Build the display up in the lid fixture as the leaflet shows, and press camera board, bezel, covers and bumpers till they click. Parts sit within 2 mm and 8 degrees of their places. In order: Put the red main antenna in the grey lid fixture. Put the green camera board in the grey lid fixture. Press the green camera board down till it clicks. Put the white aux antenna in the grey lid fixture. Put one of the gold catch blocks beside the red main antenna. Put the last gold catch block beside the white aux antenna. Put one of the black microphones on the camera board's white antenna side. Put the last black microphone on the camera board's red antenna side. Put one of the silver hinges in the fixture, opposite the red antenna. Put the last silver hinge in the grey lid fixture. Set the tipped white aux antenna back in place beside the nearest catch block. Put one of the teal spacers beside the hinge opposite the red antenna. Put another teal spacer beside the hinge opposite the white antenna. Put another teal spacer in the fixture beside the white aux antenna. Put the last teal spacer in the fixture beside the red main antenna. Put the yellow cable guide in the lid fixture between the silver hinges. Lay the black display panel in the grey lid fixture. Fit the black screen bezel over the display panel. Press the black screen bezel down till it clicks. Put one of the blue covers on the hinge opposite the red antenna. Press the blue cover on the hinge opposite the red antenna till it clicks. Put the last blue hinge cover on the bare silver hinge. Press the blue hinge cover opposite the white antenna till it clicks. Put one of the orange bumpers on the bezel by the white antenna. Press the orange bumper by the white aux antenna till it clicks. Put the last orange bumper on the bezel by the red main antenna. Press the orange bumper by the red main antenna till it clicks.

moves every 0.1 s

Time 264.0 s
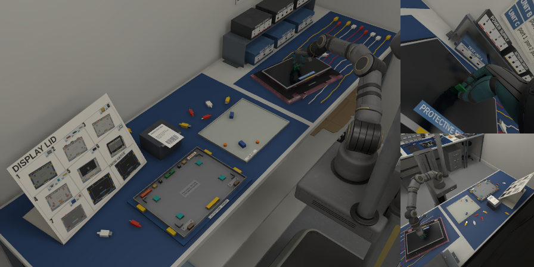C543 R612778661495600507442492581007t513529605i518549606m504549606e650716564

Rt500505500i500494500m500494500
Rt500505500i500494500m500494500
Rt500502499i500497499m500499499
Rt501507497i500495497m500499498
Rt501512495i499494496m500498497
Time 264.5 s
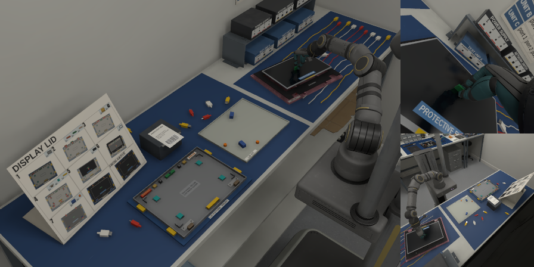C543 R611778661495600507442492581001t513531605i518543606m504545605e650716564

Rt501514494i499494496m500497498
Rt501515495i499493496m500496499
R500499500i500492497
Rt502512496i500491497
Rm500495498
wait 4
